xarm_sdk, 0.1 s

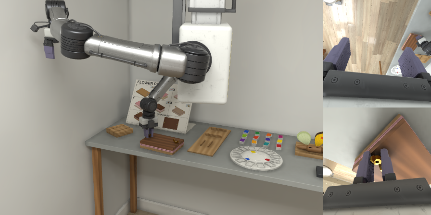R 287 -419 57, 0 0 -100, -84 -54 0, 17. L 595 -18 560, 4 -6 -100, -27 -96 5, 94. Base. Camera -1 1304 774, 12 -95 -30, -99 -13 1
right.set_servo_cartesian([286.8, -419.4, 56.5, 180.0, 0.3, -57.5])
right.set_gripper_position(156)
left.set_servo_cartesian([595.4, -17.6, 560.4, 177.1, -3.0, -15.8])
left.set_gripper_position(850)
base.move(0.0, 0.0, 0.0)

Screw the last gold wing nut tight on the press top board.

right.set_servo_cartesian([286.7, -419.4, 56.5, 180.1, -0.2, -84.0])
right.set_gripper_position(129)
left.set_servo_cartesian([595.2, -17.6, 560.1, 177.1, -3.0, -15.8])
base.move(-0.2, 0.0, 0.0)
